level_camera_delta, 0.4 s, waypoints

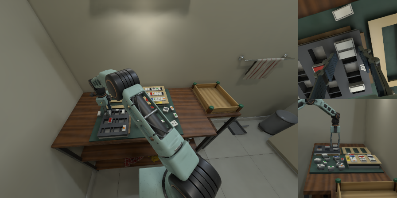R -320 632 501, 0 100 1, -8 -1 100, 57. Base. Camera 710, 0 70 71, 100 0 0

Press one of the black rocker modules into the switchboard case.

R512481511499504499495 B500500500
